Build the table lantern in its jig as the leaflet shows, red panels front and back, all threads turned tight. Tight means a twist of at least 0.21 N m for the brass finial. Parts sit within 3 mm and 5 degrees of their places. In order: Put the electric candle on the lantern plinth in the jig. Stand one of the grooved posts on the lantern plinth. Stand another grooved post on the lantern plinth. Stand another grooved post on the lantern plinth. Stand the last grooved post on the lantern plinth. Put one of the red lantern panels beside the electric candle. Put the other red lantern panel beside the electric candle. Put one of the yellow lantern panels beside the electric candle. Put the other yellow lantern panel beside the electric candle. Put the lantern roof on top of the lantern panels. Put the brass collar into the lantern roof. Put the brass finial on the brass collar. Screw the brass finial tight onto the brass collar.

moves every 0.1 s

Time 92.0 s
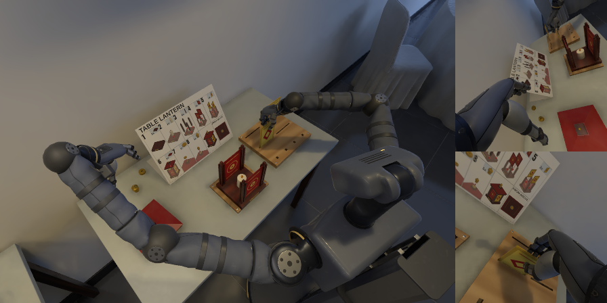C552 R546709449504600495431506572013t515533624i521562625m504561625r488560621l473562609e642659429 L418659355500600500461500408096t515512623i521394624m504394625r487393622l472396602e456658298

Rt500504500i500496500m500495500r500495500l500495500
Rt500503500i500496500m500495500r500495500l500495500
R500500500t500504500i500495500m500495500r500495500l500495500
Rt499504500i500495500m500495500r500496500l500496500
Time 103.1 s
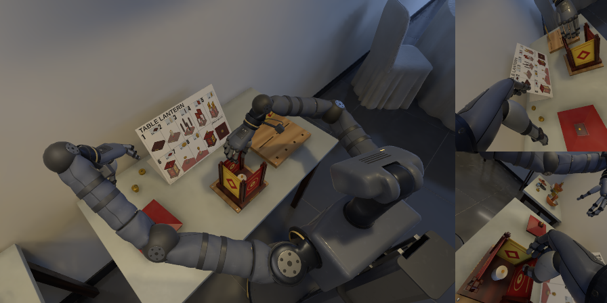C552 R511688387496600497426495433023t515528624i521566625m504566625r487567622l473568609e603663425 L418659355500600500461500408096t515512623i521394624m504394625r487393622l472396602e456658298

R517496536500519500500
R519496541500519500500
R521495545500519500500
R523497547500519500500
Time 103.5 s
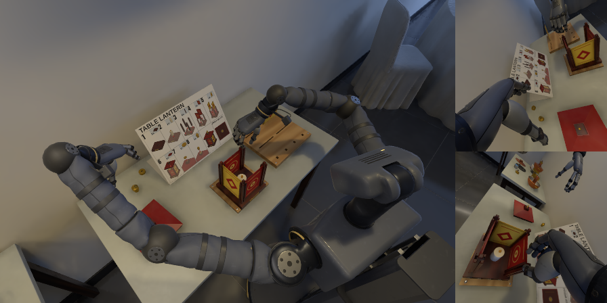C552 R520685406495600498409495460023t515528624i521566625m504566625r487567622l473568609e618661429 L418659355500600500461500408096t515512623i521394624m504394625r487393622l472396602e456658298

R523499548500519500500
R523502550500519500500e532498502
R523504550500518500500
R522504547500518500500
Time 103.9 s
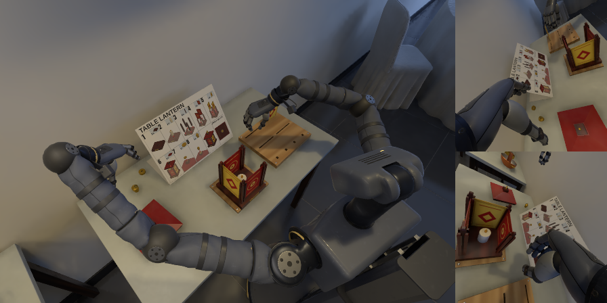C552 R530686428494600499401494487023t515528624i521566625m504566625r487567622l473568609e632662430 L418659355500600500461500408096t515512623i521394624m504394625r487393622l472396602e456658298

R520506543500518500500
R519507540501518500500
R518507539501519500500
R517507539500519500500e516498498
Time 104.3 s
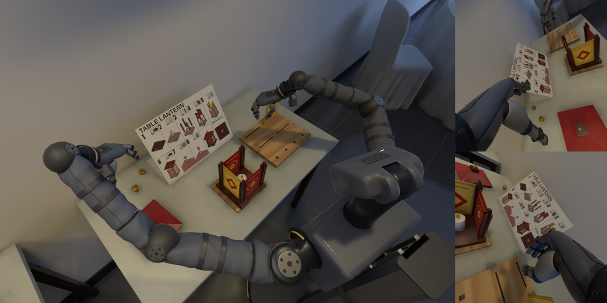C552 R538688444494600501401494511023t515528624i521566625m504566625r487567622l473568609e641663430 L418659355500600500461500408096t515512623i521394624m504394625r487393622l472396602e456658298

R518508539500519500500
R518509539501519500500
R519511540501519500500
R519511542500519500500
